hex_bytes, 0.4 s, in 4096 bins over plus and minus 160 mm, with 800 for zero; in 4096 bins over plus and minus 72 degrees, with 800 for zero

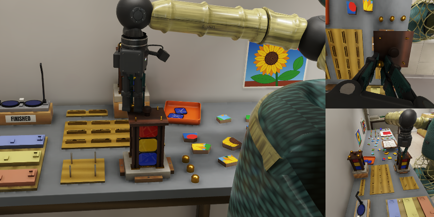R -59 451 1072, 0 100 -1, -13 -1 -99, 17. Base. Camera 1426, 1 40 92, 100 -3 0

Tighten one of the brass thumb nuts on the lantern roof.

8068067FD80B807A1FEEC800800800
